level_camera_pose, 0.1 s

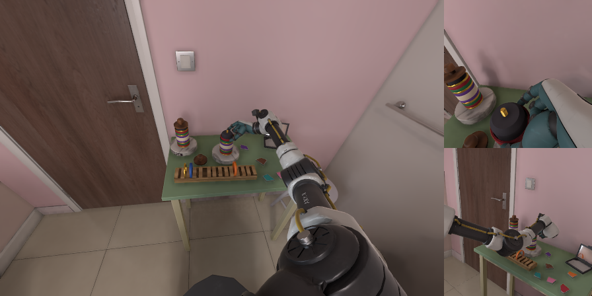R 61 512 690, -76 62 -16, -21 -1 98, 43, tips 15 7 125, 15 85 126, 6 45 63, -10 43 56, -22 42 51. Head -41 38. Camera 650, 3 66 75, 100 -4 0
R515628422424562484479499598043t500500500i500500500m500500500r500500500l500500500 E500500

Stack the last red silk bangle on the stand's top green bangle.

R515628423424562484479499598029t500501500i500499500r500500501l501500500
